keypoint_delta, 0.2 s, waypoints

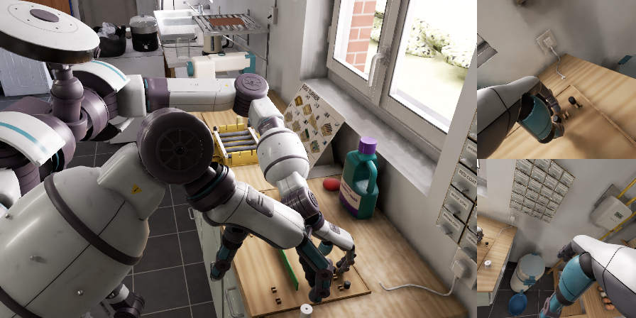R 44 443 398, 0 100 0, 99 0 -17, 119, tips 21 -14 152, 30 130 154, 6 130 155. L 292 887 834, 0 100 -1, -100 0 -7, 29, tips 21 -34 153, 30 -82 155, 5 -83 155. Base. Camera 922, 0 52 85, 100 -1 0

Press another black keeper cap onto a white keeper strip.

R500500500t500500500i500500500m500500500 L500501501495499499504499499t500500500m500501500 B500500500
